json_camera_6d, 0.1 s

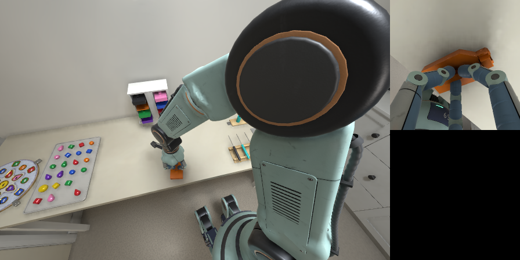R -89 163 606, -1 65 76, 82 -43 37, 10, tips 0 -9 146, 11 7 145, -14 10 146. Base. Camera 612, 0 -61 -79
{"arm": {"position": [-0.089, 0.163, 0.606], "rotation": [-0.567, -0.629, 0.532, 0.824, -0.426, 0.374], "gripper": 0.010, "thumb": [0.000, -0.009, 0.146], "index": [0.011, 0.007, 0.145], "middle": [-0.014, 0.010, 0.146]}, "base": [0.000, 0.000, 0.000]}

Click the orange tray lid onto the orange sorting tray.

{"arm": {"position": [-0.089, 0.161, 0.604], "rotation": [-0.568, -0.628, 0.532, 0.823, -0.427, 0.374], "gripper": 0.000, "thumb": [0.000, 0.001, 0.141], "index": [0.002, 0.001, 0.141], "middle": [-0.002, 0.002, 0.140]}, "base": [0.000, 0.000, 0.000]}
